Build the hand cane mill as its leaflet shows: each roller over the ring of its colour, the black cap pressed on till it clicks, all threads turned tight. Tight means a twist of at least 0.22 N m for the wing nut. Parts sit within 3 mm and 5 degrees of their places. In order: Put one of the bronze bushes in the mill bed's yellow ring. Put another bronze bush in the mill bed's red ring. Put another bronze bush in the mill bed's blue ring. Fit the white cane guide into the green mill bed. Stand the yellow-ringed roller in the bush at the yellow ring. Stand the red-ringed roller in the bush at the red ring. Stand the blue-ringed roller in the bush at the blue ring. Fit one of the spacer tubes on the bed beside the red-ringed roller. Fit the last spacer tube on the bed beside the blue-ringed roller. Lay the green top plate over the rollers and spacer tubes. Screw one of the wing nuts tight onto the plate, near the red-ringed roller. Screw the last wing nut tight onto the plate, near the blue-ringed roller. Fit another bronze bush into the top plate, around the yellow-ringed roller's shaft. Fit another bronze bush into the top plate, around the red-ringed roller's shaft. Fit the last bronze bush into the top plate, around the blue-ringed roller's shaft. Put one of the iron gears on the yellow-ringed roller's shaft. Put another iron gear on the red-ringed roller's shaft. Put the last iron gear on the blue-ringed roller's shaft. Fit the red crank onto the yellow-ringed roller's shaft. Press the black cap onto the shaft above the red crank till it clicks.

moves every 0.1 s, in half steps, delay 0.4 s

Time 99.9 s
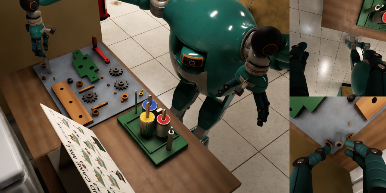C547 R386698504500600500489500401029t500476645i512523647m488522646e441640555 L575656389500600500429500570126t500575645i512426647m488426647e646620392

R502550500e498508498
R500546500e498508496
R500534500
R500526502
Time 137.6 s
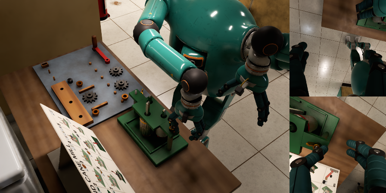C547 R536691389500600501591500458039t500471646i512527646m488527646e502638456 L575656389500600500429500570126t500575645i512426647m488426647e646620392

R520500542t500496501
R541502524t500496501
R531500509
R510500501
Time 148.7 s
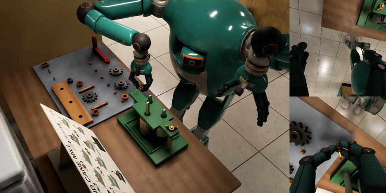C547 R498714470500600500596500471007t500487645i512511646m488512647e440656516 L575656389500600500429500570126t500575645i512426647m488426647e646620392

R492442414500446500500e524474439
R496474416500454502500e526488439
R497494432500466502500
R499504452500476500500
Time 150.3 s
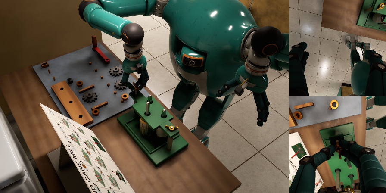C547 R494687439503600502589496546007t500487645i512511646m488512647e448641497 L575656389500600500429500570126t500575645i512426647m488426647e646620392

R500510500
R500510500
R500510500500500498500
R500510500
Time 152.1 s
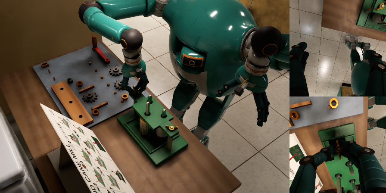C547 R493692439504600502589495546006t500487645i512510646m488512647e447644497 L575656389500600500429500570126t500575645i512426647m488426647e646620392

R502490500t500498499i500503500m500504500
R500492500t500497499i500504500m500505500
R499496506t500489499i500513500m500512500
R500498516t500488500i500514500m500512500
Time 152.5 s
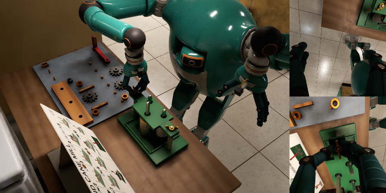C547 R494691439500600501589499546010t500485646i512511646m488513647e448643497 L575656389500600500429500570126t500575645i512426647m488426647e646620392

R511500535t500491500i500511500
R525500546
R539500532
R549502511
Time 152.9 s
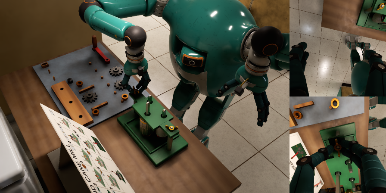C547 R494690440500600500589500546024t500478645i512519647m488520647e447642498 L575656389500600500429500570126t500575645i512426647m488426647e646620392

R547502483t500503500
R532500461t500504500
R505500451t500505500
R477500454
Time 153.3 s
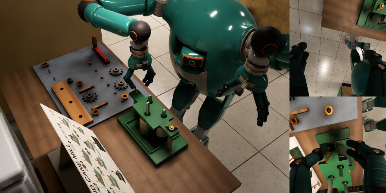C547 R500690447500600500589500546041t500469646i512527647m488527647e447642497 L575656389500600500429500570126t500575645i512426647m488426647e646620392

R457502474
R450502501t500497500
R459502528t500495500
R479502548t500495500
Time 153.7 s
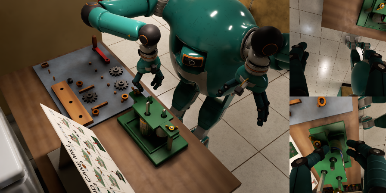C547 R505690441500600501589500546036t500474645i512527647m488527647e451642491 L575656389500600500429500570126t500575645i512426647m488426647e646619392

R509500549t500495501e487492527
R534500539t500498500
R547500511
R549500483t500503500
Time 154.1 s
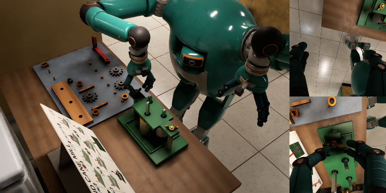C547 R496690441500600500589500546036t500473645i512527647m488527647e447643498 L575656389500600500429500570126t500575645i512426647m488426647e646620392

R530500461t500505499
R509502447
R479502454t500503500
R455500472
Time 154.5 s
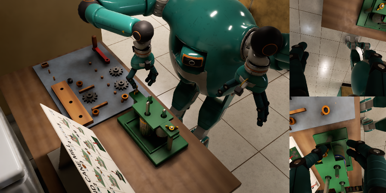C547 R502690447499600501589500546043t500467646i512527647m488527647e449642495 L575656390500600500429500570126t500575645i512426647m488426647e646620392

R450502503t500498501
R459502528t500496501
R482502546t500496501
R507500552t500496501
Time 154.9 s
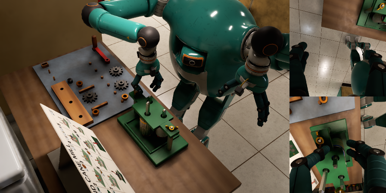C547 R502690438500600501589500546034t500475645i512527647m488527647e450642492 L575656389500600500429500570126t500575645i512426647m488426647e646620392

R532500537
R548500513e514490477
R547502483t500503499
R534502462
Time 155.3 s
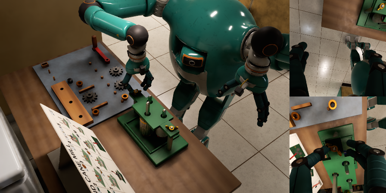C547 R496691444500600500589500546039t500471646i512527647m488527647e446643499 L575656389500600500429500570126t500575645i512426647m488426647e646620392

R509500447t500504499
R481500452
R457500474
R448502501t500497501
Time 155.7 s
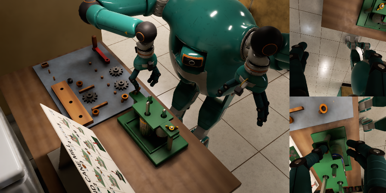C547 R504691445500600500589500546040t500470646i512527647m488527647e450642493 L575656390500600500429500570126t500575645i512426647m488426647e646619392

R458502526
R478502546t500495501
R507500550
R532500539
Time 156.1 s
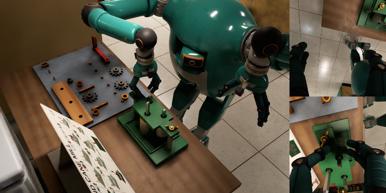C547 R500691438500600501589500546034t500476645i512527647m488527647e449643494 L575656389500600500429500570126t500575645i512426647m488426647e646620392

R548500513
R549500485t500503499
R532500463t500505499
R509500447
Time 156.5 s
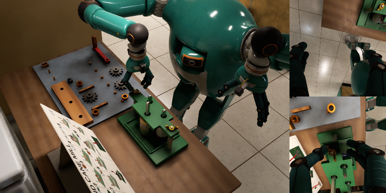C547 R496691445500600500589500546040t500469646i512527647m488527647e446643499 L575656389500600500429500570126t500575645i512426647m488426647e646620392

R479502454t500503500e509496487
R457502472
R450500501t500498501
R458502526t500496501
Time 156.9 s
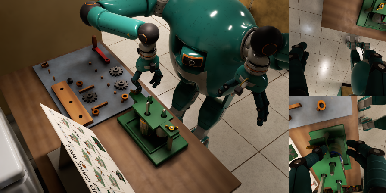C547 R505691443500600501589500546038t500472645i512527647m488527647e451643491 L575656390500600500429500570126t500575645i512426647m488426647e646619392

R482502542t500495501
R506502546
R511500531t500498500
R505500510
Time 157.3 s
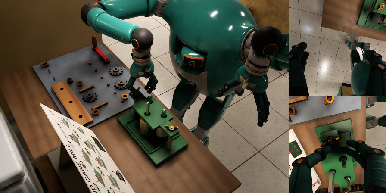C547 R498691438500600501589500546034t500476645i512527647m488527647e449642494 L575656389500600500429500570126t500575645i512426647m488426647e646620392

R493502489t500502500
R486504475t500503500
R485508467t500503500
R489508469
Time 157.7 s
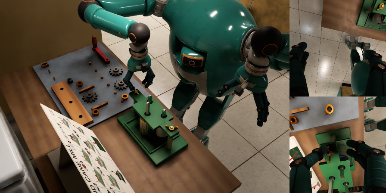C547 R497691446500600500589500546041t500468646i512527647m488527647e446643500 L575656389500600500429500570126t500575645i512426647m488426647e646620392

R494506482
hold
R500500500
hold
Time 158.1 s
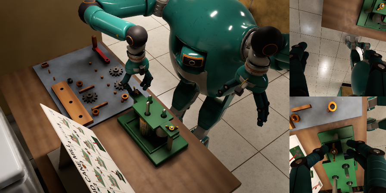C547 R494692441500600501589500546038t500471646i512527647m488527647e447644497 L575656389500600500429500570126t500575645i512426647m488426647e646620392

Rt500505500i500496500m500495500
R500500498t500506500i500495500
Rt500506500i500495500m500495500
Rt500506500i500495500m500495500
Rt500506500i500495500m500495500
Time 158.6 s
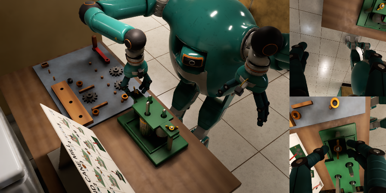C547 R494693439500600501589500546038t500472646i512527647m488527647e447644497 L575656389500600500429500570126t500575645i512426647m488426647e646619392

Rt500506500i500495500m500495500
Rt500506500i500495500m500495500
Rt500506500i500495500m500495500
Rt500501500i500495500m500495500
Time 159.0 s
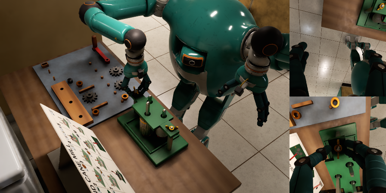C547 R494693439500600500589500546024t500480646i512521647m488521647e447644497 L575656389500600500429500570126t500575645i512426647m488426647e646619392

R500500500t500500499i500495500m500494500
Rt500500499i500495500m500494500
Ri500499500m500494500
Rt500507497i500496498m500496498
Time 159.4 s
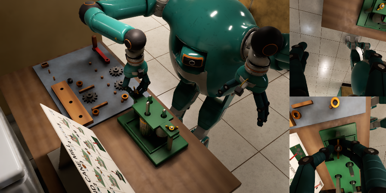C547 R494693439500600500589500546013t500485646i512515647m488515647e447644497 L575656389500600500429500570126t500575645i512426647m488426647e646619392

Rt500519492i500487494m500488494
Rt500525488i500482492m500483491
Rt500523488m500484492
R500498502500506500500t500523488i500482492m500483492
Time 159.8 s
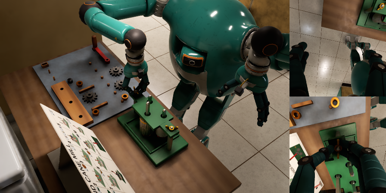C547 R494693439500600500589500546010t500484646i512512647m488510647e448644497 L575656389500600500429500570126t500575645i512426647m488426647e646620392

R500498502500538500500t500525486i500479490m500481491
R500498502500574500500t500528483i500477488m500479489e500488502
R500498502500590500500t500529482i500476487m500478488
R500498502500592500500i500476488
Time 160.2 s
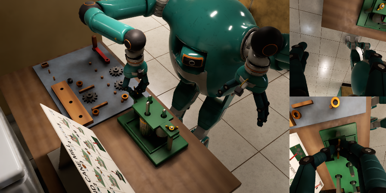C547 R494693439500600500589500546005t500487645i512511646m488509646e447644497 L575656389500600500429500570126t500575645i512426647m488426647e646620392

R502498502500586500500
R502498502500580500500
R502498502500576498500
R502498500500572498500e500488502
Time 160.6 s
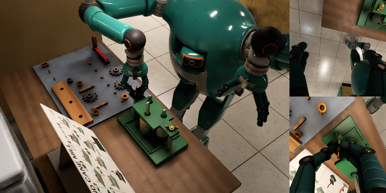C547 R494693439500600501599500485005t500488645i512511646m488508646e447642497 L575656389500600500429500570126t500575645i512426647m488426647e646619392

R502498500500564500500
R502498498500556500500
R500498498500542500500i500481490m500474487
R500498498500528500500i500484491m500473486
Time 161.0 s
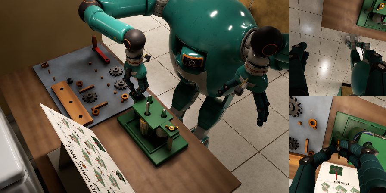C547 R494693440501600501575500434005t500487645i512509646m488510646e447641498 L575656389500600500429500570126t500575645i512426647m488426647e646620392

R498498498500520500500
R498498496500518500500
R500500500500498500500
hold
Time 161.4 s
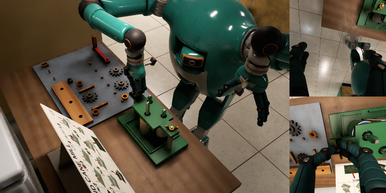C547 R494693440501600501552500415004t500488645i512506645m488512647e447640498 L575656389500600500429500570126t500575645i512426647m488426647e646620392

hold
hold
hold
Rt500525486i500487493m500476488
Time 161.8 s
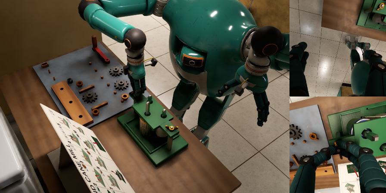C547 R494693440501600500549500413004t500488644i512506645m488512647e447640498 L575656389500600500429500570126t500575645i512426647m488426647e646620392

R500498500t500511495i500494497m500489496
R500496500t500499500i500501500m500501500
Rt500498500i500502500m500502500
R500494500t500497500i500503500m500503500
R500492500t500497500i500503500m500503500
R500480500t500489500i500514500m500510499
R498464500t500488501i500517501m500512500
R486446501500492500500i500514501
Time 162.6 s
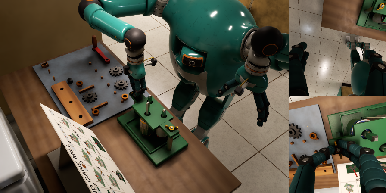C547 R494692440501600501549500413010t500485645i512509645m488515647e447640498 L575656389500600500429500570126t500575645i512426647m488426647e646620392

R466440503500482500500m500505500
R432472507500472500500t500498500
R406518507500464500500
R402560506500460500500
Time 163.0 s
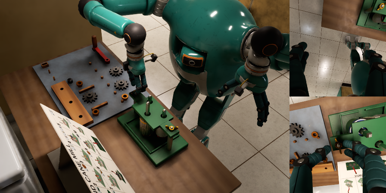C547 R493685440501600501550500414033t500474646i512524646m488525647e447636498 L575656389500600500429500570126t500575645i512426647m488426647e646620392

R410580501500458502500e480540540
R417590498500458502500i500501500e485540534
R423588495498460502500
R433578495498466502500
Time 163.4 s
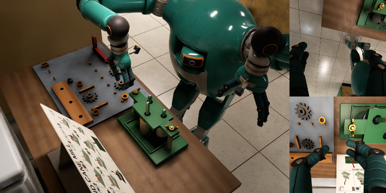C547 R475687441501600501570500429037t500472646i512526646m488527647e443640508 L575656389500600500429500570126t500575645i512426647m488426647e646620392

R443566496500472502500
R457548494500478500500
R469532495498484500500
R484516498
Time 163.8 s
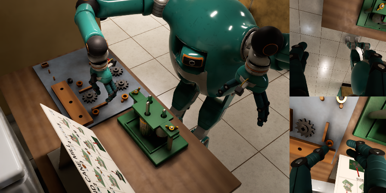C547 R458705441500600501588500452037t500472646i512527646m488527647e441649513 L575656389500600500429500570126t500575645i512426647m488426647e646620392

hold
R500500500
hold
R500502500
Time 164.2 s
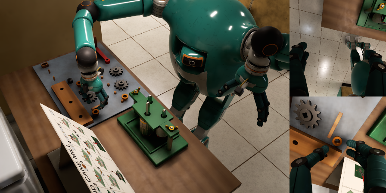C547 R451713440500600500593500464037t500472646i512527646m488527647e441653514 L575656389500600500429500570126t500575645i512426647m488426647e646620392

R502514500500498500500
R502528500
R502538500502498500500
R500542498
R500536500
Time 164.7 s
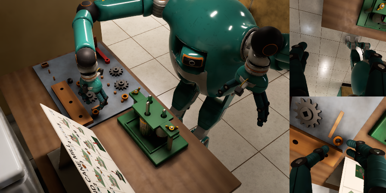C547 R451714440500600500593500464037t500472646i512527646m488527647e441653514 L575656389500600500429500570126t500575645i512426647m488426647e646620392

R500526502
R500512500
hold
hold
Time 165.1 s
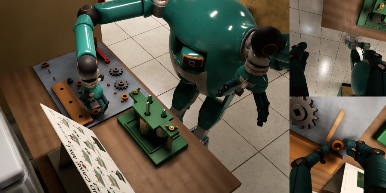C547 R452723440500600501594500465037t500472646i512527646m488527647e441658513 L575656389500600500429500570126t500575645i512426647m488426647e646620392

Rt500504500i500496500m500496500
R500500500t500505500m500495500
Rt500505500i500496500m500495500
Rt500505500i500496500m500495500
Rt500505500i500496500m500495500
Rt500505500i500496500m500495500
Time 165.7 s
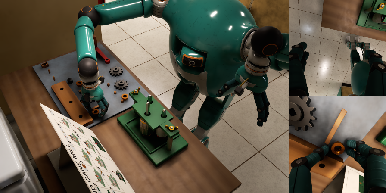C547 R452724440500600501594500465034t500474646i512525646m488525647e441659513 L575656389500600500429500570126t500575645i512426647m488426647e646620392

Rt500500499i500496500m500499500
Rt500500499i500496500
Ri500496500
Ri500496500
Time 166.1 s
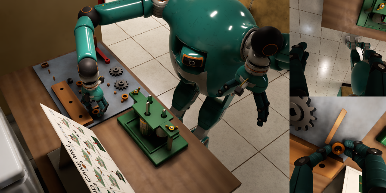C547 R452724440500600501594500465024t500479646i512521646m488520647e441659513 L575656389500600500429500570126t500575645i512426647m488426647e646620392

Rt500502500i500499500m500497499
Rt500508498i500496499m500493498
Rt500514495i500492496m500489496
Rt500515494i500489496m500488496
